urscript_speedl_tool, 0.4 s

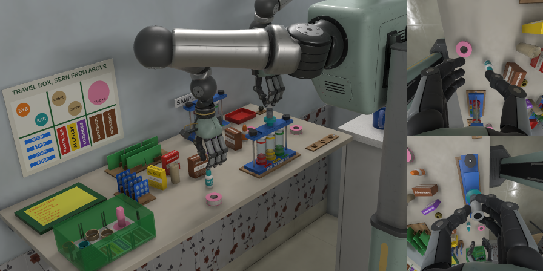R 175 622 1573, 8 99 -10, 66 -13 -74, 17, tips 0 -15 145, 23 10 145, 0 19 147, -23 9 145. L -31 725 1376, 0 100 0, -60 0 80, 39, tips 0 28 145, 23 -27 146, 0 -28 146, -23 -27 147. Base. Camera 1759, -3 42 91, 100 6 0

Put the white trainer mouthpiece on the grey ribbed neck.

speedl(in_tool([0.000, -0.001, 0.015, 0.00, 0.00, 0.00]), a=5) # right
rq_move(251) # right
set_thumb([0.000, -0.002, 0.001]) # right
set_index([0.000, 0.000, 0.000]) # right
set_middle([0.000, 0.000, 0.000]) # right
set_ring([0.000, 0.003, 0.000]) # right
speedl(in_tool([0.000, 0.000, 0.000, 0.00, 0.00, 0.00]), a=5) # left
rq_move(177) # left
set_thumb([0.000, 0.000, 0.000]) # left
set_index([0.000, 0.000, 0.000]) # left
set_middle([0.000, 0.000, 0.000]) # left
set_ring([0.000, 0.000, 0.000]) # left
set_base([0.000, 0.000, 0.000])
